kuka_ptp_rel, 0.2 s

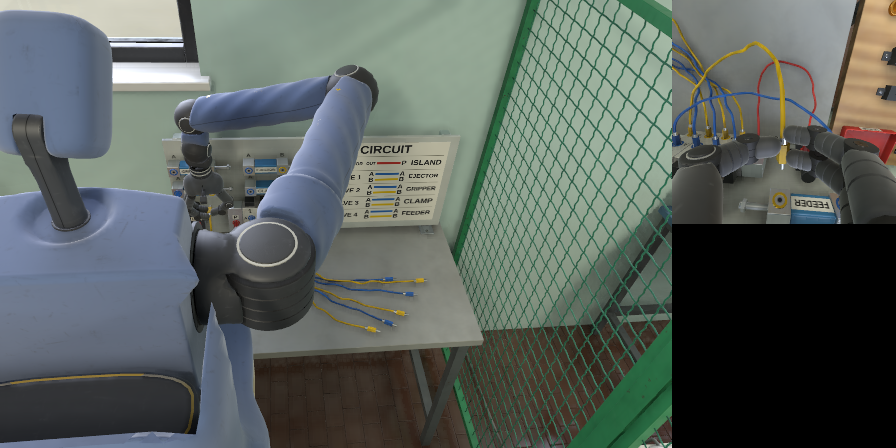R joints 92 24 -109 101 -71 -8 75, 762 -45 244, 12 -1 -99, -3 100 -1, 3, tips 0 -15 159, 15 8 161, -15 13 161. Torso joints 922. Base. Camera -428 -253 1289, 73 -11 -68, -11 -99 5

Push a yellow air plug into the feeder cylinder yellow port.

PTP_REL {A1 -0.83, A2 -0.78, A3 0.10, A4 -3.34, A5 1.00, A6 0.57, A7 -2.95}
GRIP(0.0)
SET_thumb({thumb_x 0.0, thumb_y 0.0, thumb_z -0.9})
